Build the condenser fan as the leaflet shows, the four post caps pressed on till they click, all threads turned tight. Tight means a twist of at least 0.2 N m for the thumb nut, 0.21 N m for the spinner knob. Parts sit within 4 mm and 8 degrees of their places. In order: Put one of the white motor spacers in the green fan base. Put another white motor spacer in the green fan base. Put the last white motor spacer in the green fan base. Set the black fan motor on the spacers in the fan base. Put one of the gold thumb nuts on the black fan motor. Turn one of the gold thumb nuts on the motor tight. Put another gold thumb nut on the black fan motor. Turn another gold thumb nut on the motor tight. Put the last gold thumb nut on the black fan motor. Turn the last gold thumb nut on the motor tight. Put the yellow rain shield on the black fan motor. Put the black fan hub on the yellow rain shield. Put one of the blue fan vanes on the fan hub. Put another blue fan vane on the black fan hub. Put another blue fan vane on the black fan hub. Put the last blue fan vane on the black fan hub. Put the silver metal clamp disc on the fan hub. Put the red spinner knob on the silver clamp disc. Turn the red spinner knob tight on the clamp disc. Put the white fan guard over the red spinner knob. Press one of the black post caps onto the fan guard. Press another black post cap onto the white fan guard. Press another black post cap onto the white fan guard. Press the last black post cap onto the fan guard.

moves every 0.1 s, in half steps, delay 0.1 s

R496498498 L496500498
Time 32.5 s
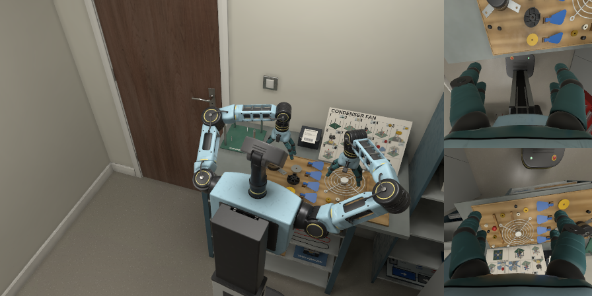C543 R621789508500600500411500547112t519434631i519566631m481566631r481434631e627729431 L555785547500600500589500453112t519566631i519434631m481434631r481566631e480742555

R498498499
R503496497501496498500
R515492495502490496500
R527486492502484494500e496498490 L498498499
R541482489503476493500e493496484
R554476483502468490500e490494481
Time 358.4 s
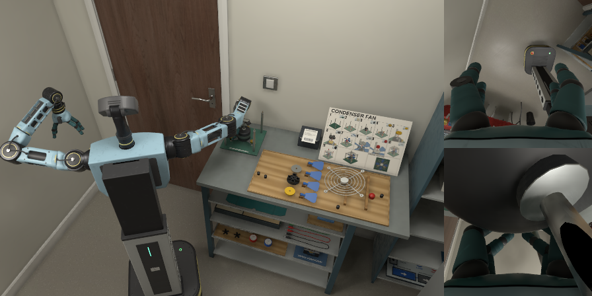C543 R499850650461588475526484405027t518478630i519522631m481518629r481483630e496785593 L295785593500600500599500517112t519566631i519434631m481434631r481566631e259764534

R498500484538430485500
R499502482542424481500t500500501m500502501
R499502482537422478500t500504500i500494500m500496500r500505500
R499500487524442484500t500503500i500497499m500498499r500503499
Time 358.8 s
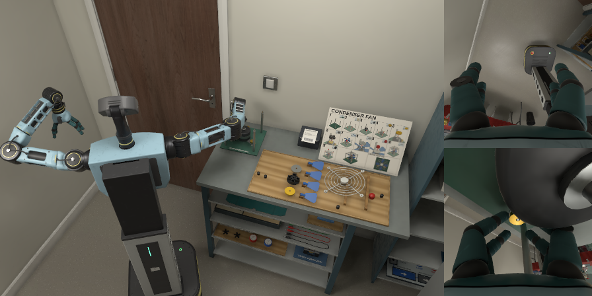C543 R499851648479596482562499421026t518479631i519521631m481521631r481479631e503781583 L295784593500600500599500517112t519566631i519434631m481434631r481566631e259764534

R499500493513468490500t500510497i500484495m500485495r500515495
Rt500518493i500473488m500474488r500526488
R499498497t500524488i500464479m500467481r500533481
Rt500522489i500465480m500476485r500524485
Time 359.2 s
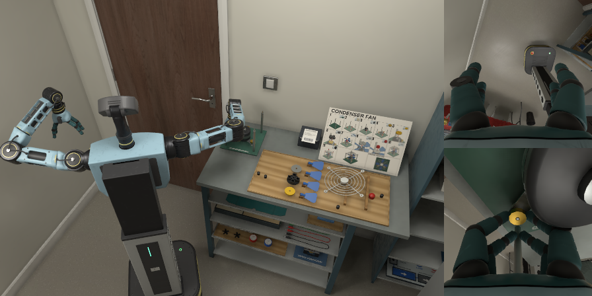C543 R499851647486598485572500431020t519482630i519518631m481506626r481495626e505781580 L295785593500600500599500517112t519566631i519434631m481434631r481566631e259764534

Rt500524489i500464479m500478487r500522487
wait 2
R498496499493520508500
R498494504484542513500
R499494508476556516500
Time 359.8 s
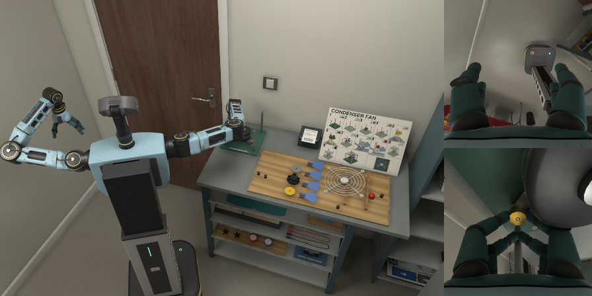C543 R499851647483597484568500427019t519482630i519518630m481505626r481495627e504781582 L295784593500600500599500517112t519566631i519434631m481434631r481566631e259764534

R499494508472560517500
R501494509468556515500
R499496508469556511500
R500496506474554507500
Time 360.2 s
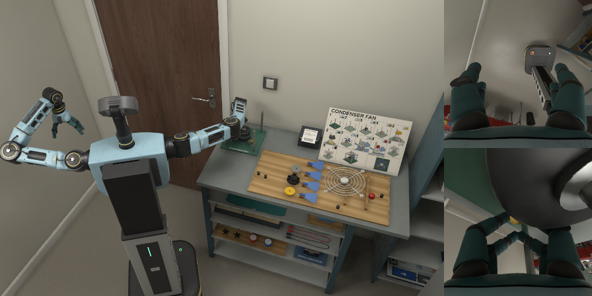C543 R499850649467591476542491410018t518483630i519517630m481505626r481495627e498784590 L295784593500600500599500517112t519566631i519434631m481434631r481566631e259764534

R500498506480552502500t501518493i500472486m500483490r500517490
R498498504487538499500t501506498i500490496m500494497r500506497
R500498500t501499500i500501500m500501500r500499500
Rt501497500i500503500m500503500r500497500
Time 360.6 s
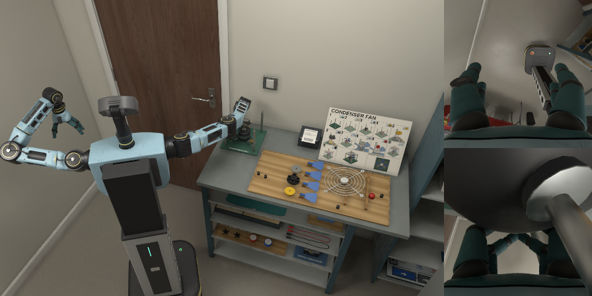C543 R499850650459588476518482403021t517482630i519519631m481506627r481494627e496785593 L295784593500600500599500517112t519566631i519434631m481434631r481566631e259764534

Rm500503500r500497500
hold
R499498497500498500500
R498498495506478500500
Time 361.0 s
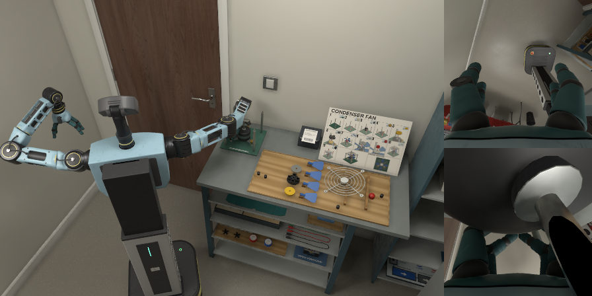C543 R499850650459588476516481403026t518479630i519521631m481509627r481491627e496785593 L295785593500600500599500517112t519566631i519434631m481434631r481566631e259764534

R499498491514454502500
R499500487528438494500
R498500484540430486500m500503501r500497501
R499502482542424481500m500508502r500491502
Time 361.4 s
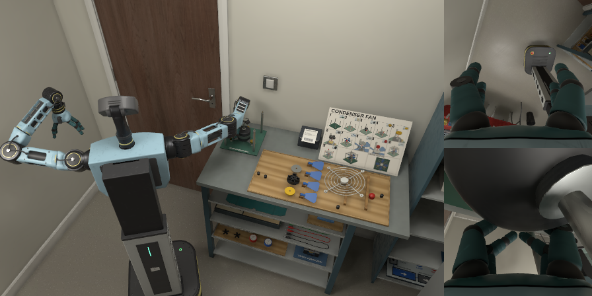C543 R499850649466591475539490408026t518479630i519521631m481509627r481491627e500784588 L295785593500600500599500517112t519566631i519434631m481434631r481566631e259764534

R499500482537422478500t500504501i500495500m500504504r500497504
R498500488525442482500t500510501i500490500r500498503
Rt500502501m500501502r500500502
R499500497503488497500t500497500i500501500m500497501r500503501
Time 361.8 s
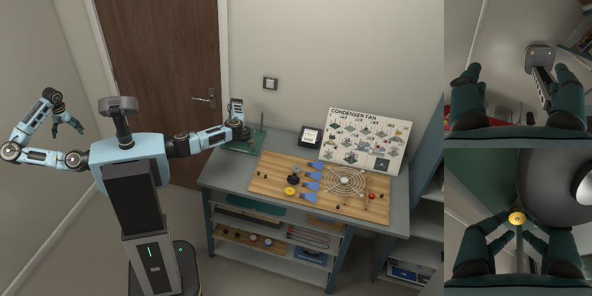C543 R499851647485598485570500429022t518481632i519519632m481514630r481487630e504781581 L295784593500600500599500517112t519566631i519434631m481434631r481566631e259764534

Rt500506497i500490496m500494498r500506498
Rt500517494i500476489m500480491r500520491
Rt500526488i500464480m500470481r500530481
Rt500527487i500462477m500472481r500528480
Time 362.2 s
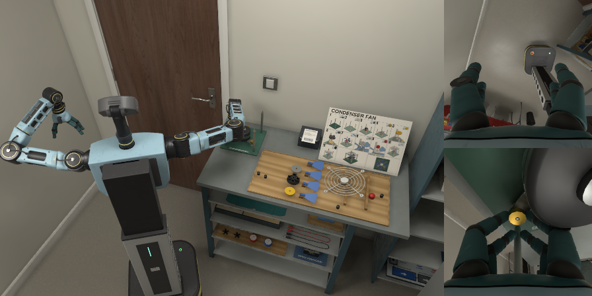C543 R499851647486598485573500431021t519482631i519518631m481506628r481494628e504781581 L295785593500600500599500517112t519566631i519434631m481434631r481566631e259764534

Rr500525482
Rt500525488m500475483
Ri500462477
hold
R498498495
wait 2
Rt500513495i500479491m500487492r500513492
Rt499500500i500501500m500501500r500501500
Rt500498500i500502500m500502500r500498500
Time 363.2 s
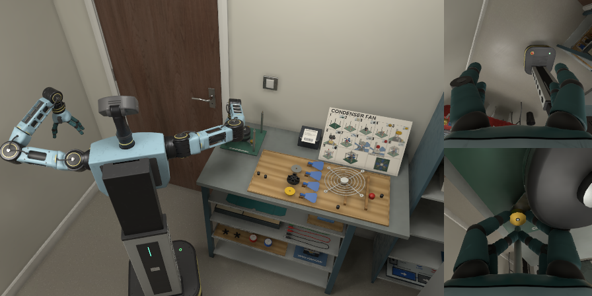C543 R499851647486598485573500431020t519482631i519518631m481506628r481495628e504781581 L295784593500600500599500517112t519566631i519434631m481434631r481566631e259764534

Rt500496500i500504500m500504500r500496500
Ri500503500m500503500r500496500
hold
Rt500499500i500500499
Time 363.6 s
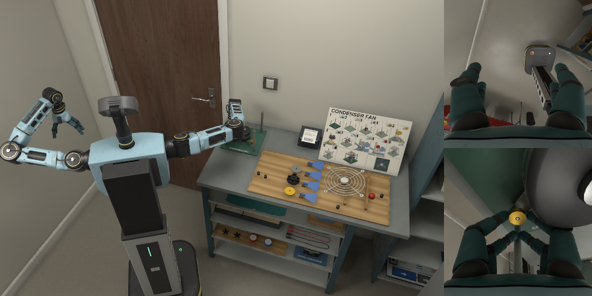C543 R499851647486598484573500431028t519478631i519522631m481510628r481491628e504781581 L295784593500600500599500517112t519566631i519434631m481434631r481566631e259764534

Rt500501500i500499500m500507501r500492501
R498488499t500501500m500509502r500490502
R499470497i500500501m500509502r500490502
R499446497m500506502
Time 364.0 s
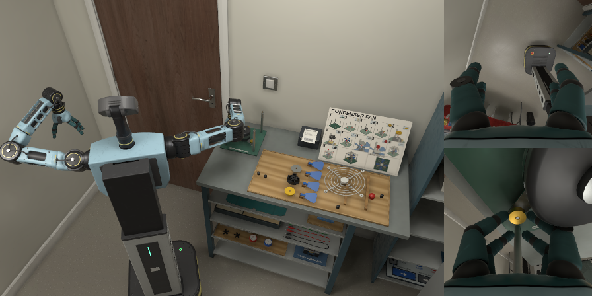C543 R499849647486598484573500431027t519479631i519522631m481517629r481483629e505781580 L295785593500600500599500517112t519566631i519434631m481434631r481566631e259764534

R501424498t500499500m500504501r500496501
R501404498501498498500t500488500i500512499m500514501r500486501
R499392497m500514501r500486501
R500384496503496499500t500490500i500511499
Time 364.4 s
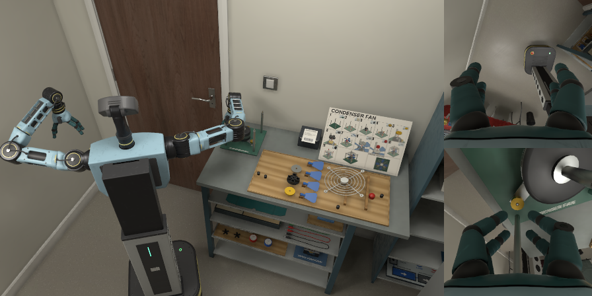C543 R499835647487598485573500432042t519471631i519529631m481527631r481472631e506778579 L295784593500600500599500517112t519566631i519434631m481434631r481566631e259764534

R503382493503496499500
R512390481503496499500t500498500i500502500m500503500
R526406463501496498500
R543436438502494496500
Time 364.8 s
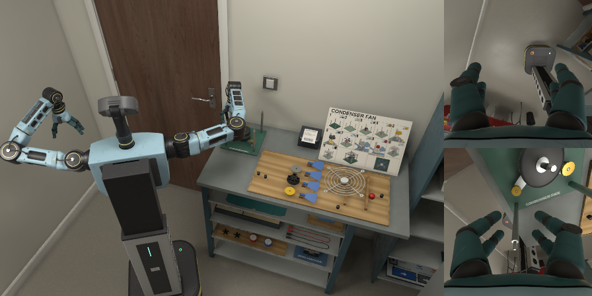C543 R501817645488598487574500433051t519466631i519534631m481533631r481467631e507775576 L295785593500600500599500517112t519566631i519434631m481434631r481566631e259764534

R562470413502494496500
R577500391503492497500
R587520378503492497500e523500380 Le499500502
R592530371503490497500
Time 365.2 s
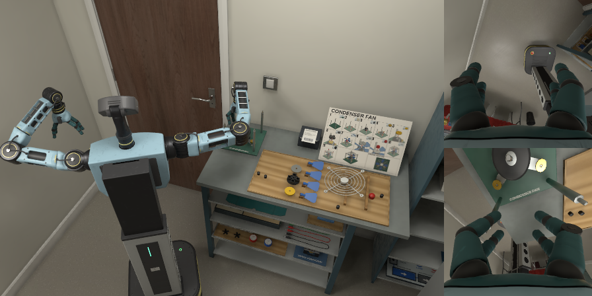C543 R513815629491599489577500436052t519466631i519534631m481534631r481466631e511773560 L295784593500600500599500517112t519566631i519434631m481434631r481566631e259764534

R592534371503490497500
R592536369504490495500
R593536367504490495500
R594536365506490496500e482504391
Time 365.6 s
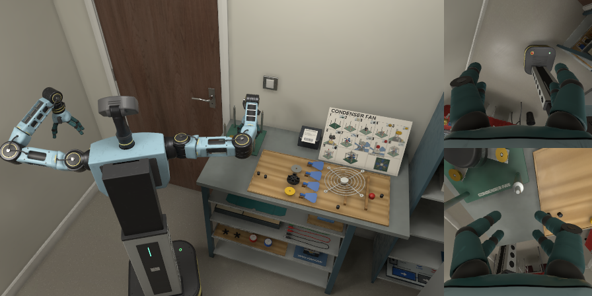C543 R528821608493599491581500441052t519466631i519534631m481534631r481466631e511773540 L295785593500600500599500517112t519566631i519434631m481434631r481566631e259764534

R594536365506490496500e476508400
R596534366506490496500e474510411
R596534366505490493500
R596536366505492493500
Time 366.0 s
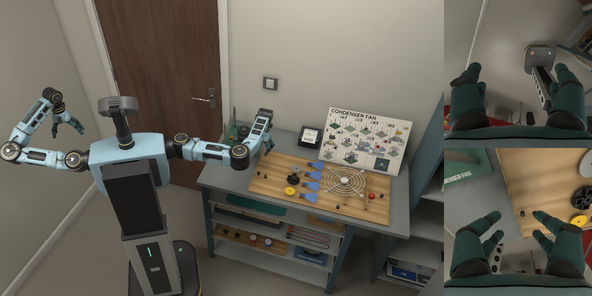C543 R544827587496600495584501446052t519466631i519534631m481534631r481466631e507775524 L295784593500600500599500517112t519566631i519434631m481434631r481566631e259764534

R596536366505492493500e476504443
R596536366504492495500e481512462
R596536366506492496500e487514473
R592542371504492495500e495516487
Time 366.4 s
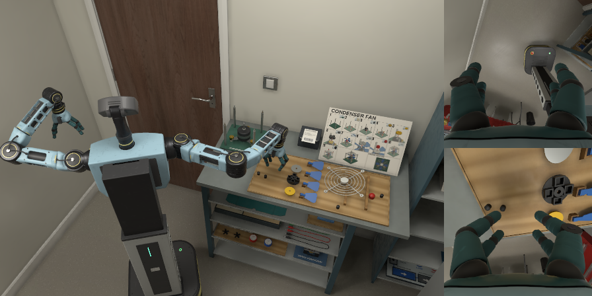C543 R560833565498600498586501450052t519466631i519534631m481534631r481466631e504776517 L295784593500600500599500517112t519566631i519434631m481434631r481566631e259764534

R587554378504494495500e497522497
R570562403
R546568435502496496500
R525556465
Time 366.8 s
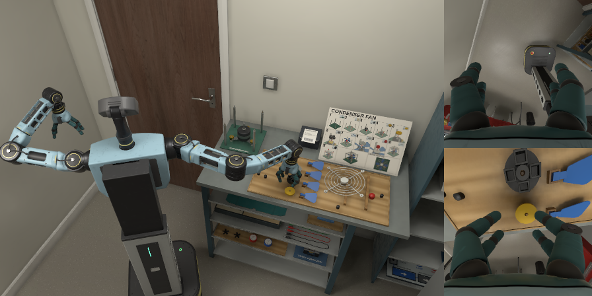C543 R573843548499600500588501452052t519466631i519534631m481534631r481466631e504780517 L295784592500600500599500517112t519566631i519434631m481434631r481566631e259764534

hold
R503514497
R500502500
hold
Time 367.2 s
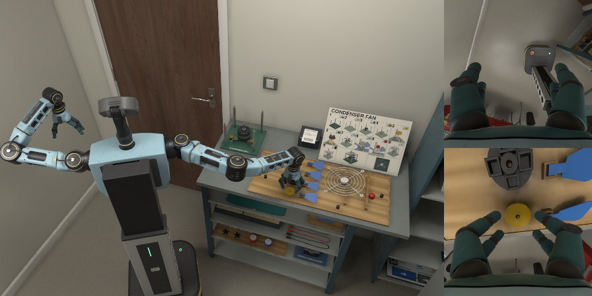C543 R574848546500600500588500453052t519466631i519534631m481534631r481466631e504782518 L295784593500600500599500517112t519566631i519434631m481434631r481566631e259764535

hold
hold
hold
R499500502
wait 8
R498510499
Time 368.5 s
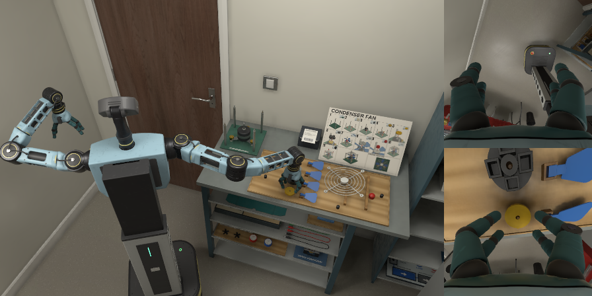C543 R574848546500600500588500453052t519466631i519534631m481534631r481466631e504782518 L295784593500600500599500517112t519566631i519434631m481434631r481566631e259764535

R498524499
R498536499
R498540499
R498534499
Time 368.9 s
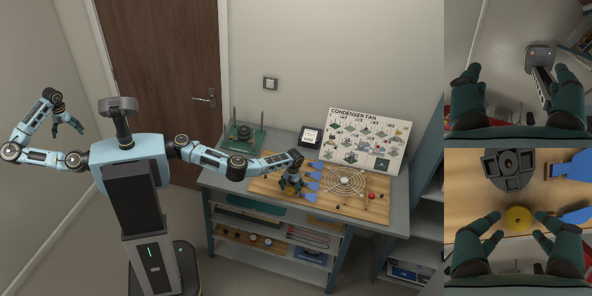C543 R574853546500600500588500453052t519466631i519534631m481534631r481466631e504784519 L295784593500600500599500517112t519566631i519434631m481434631r481566631e259764535

R498526499
hold
hold
hold
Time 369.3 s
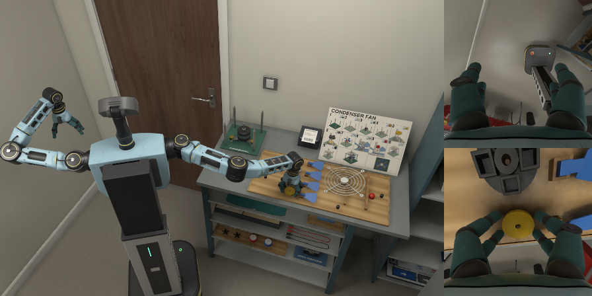C543 R574856546500600500588500453052t519466631i519534631m481534631r481466631e504785520 L295784593500600500599500517112t519566631i519434631m481434631r481566631e259764534

Rt500506500i500494500m500494500r500506500
Rt500502500i500497500m500496500r500504500
Rt500511498i500484497m500483497r500516497
Rt500505500i500495500m500495500r500505500
Ri500496500m500495500r500505500
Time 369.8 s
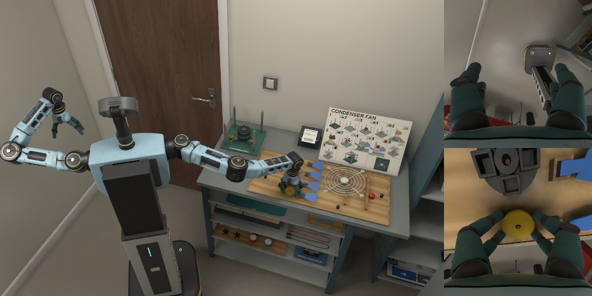C543 R574856546500600500588500453038t519472630i519527630m481527631r481474630e504785520 L295784593500600500599500517112t519566631i519434631m481434631r481566631e259764535

Rt500504500i500493499m500491498r500508499
Rt500514496i500477493m500476492r500523492
Rt500523492i500464484m500463483r500535484
Rt500524491i500463483m500462482r500536482
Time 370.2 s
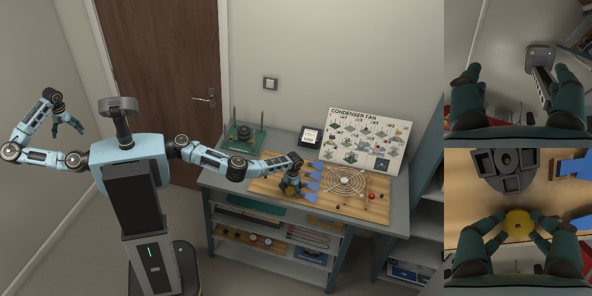C543 R574856546500600500588500453034t519475630i519525631m481525631r481476631e504785520 L295784593500600500599500517112t519566631i519434631m481434631r481566631e259764535

R498494499t499523491
R498488499
R498482499
R498478499
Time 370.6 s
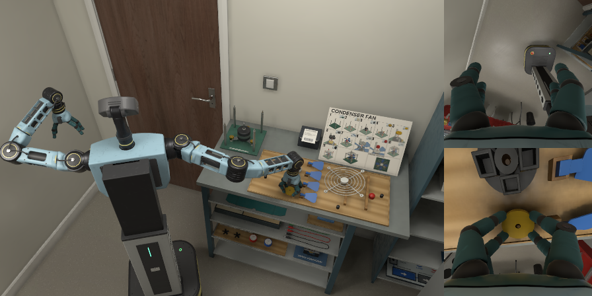C543 R574855546500600500588500453033t519475630i519525631m481525631r481476630e504784519 L295784593500600500599500517112t519566631i519434631m481434631r481566631e259764535

R498472499
R498468499e498494495
R498462499
R498458499
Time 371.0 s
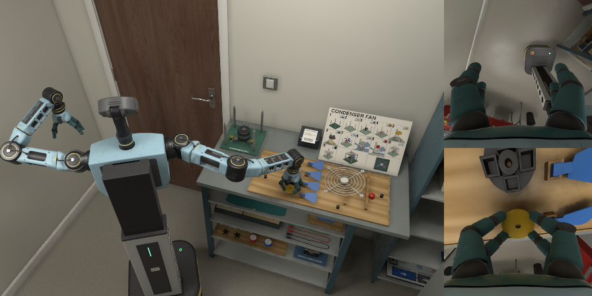C543 R574850546500600500588500453033t519475630i519525631m481524631r481476630e504783518 L295784593500600500599500517112t519566631i519434631m481434631r481566631e259764534

R498460499
R500468500
R498480499
hold
